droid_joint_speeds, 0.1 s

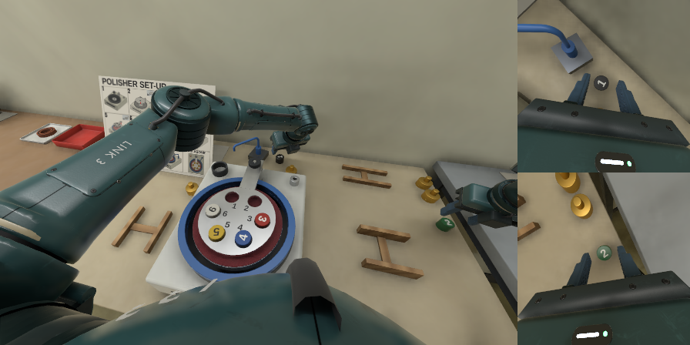R joints 107 75 -124 103 75 -58 -131, 478 -434 842, 33 -9 -94, -27 -96 0, 48. L joints 91 -2 -115 51 73 -68 -89, 657 50 841, 47 26 -85, 50 -87 1, 48. Torso joints 336. Base. Head 12 45. Camera 109 17 1266, 69 15 -71, 21 -98 0

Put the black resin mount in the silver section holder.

[0.00, 0.00, 0.00, 0.00, 0.00, 0.00, 0.00, 0.56, -0.12, -0.04, -0.03, -0.10, -0.06, 0.08, 0.01, 0.56, 0.000, 0.000, 0.000, 0.00, 0.00, 0.00]
